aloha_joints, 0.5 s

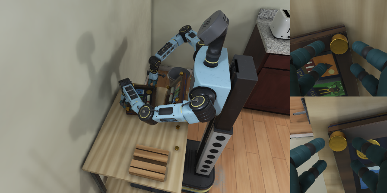R joints 73 68 -103 117 68 -66 -31, 392 -276 63, 5 0 -100, 8 100 0, 35, tips 18 -26 131, 19 26 131, -19 26 131, -19 -26 131. L joints 58 1 -70 58 -125 86 44, 515 -21 64, -1 -5 -100, 99 -13 0, 36, tips 19 26 131, 19 -26 131, -19 -25 131, -19 26 131. Torso joints 741. Base. Camera 180 797 1089, 17 -66 -73, -97 -23 -2
[1.017, 0.020, -1.215, 1.012, -2.175, 1.499, 0.769, 0.32, 0.019, 0.026, 0.131, 0.019, -0.026, 0.131, -0.019, -0.025, 0.131, -0.019, 0.026, 0.131, 1.281, 1.194, -1.795, 2.039, 1.188, -1.160, -0.548, 0.31, 0.018, -0.026, 0.131, 0.019, 0.026, 0.131, -0.019, 0.026, 0.131, -0.019, -0.026, 0.131, 0.741, 0.000, 0.000, 0.000]

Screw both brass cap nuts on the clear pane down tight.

[0.932, -0.027, -1.030, 0.983, -2.422, 1.545, 2.088, 0.33, 0.019, 0.026, 0.131, 0.019, -0.027, 0.131, -0.019, -0.026, 0.131, -0.019, 0.025, 0.131, 1.360, 1.181, -1.891, 2.062, 1.254, -1.111, -1.907, 0.32, 0.018, -0.026, 0.131, 0.019, 0.026, 0.131, -0.019, 0.025, 0.130, -0.019, -0.026, 0.131, 0.741, 0.000, 0.000, 0.000]
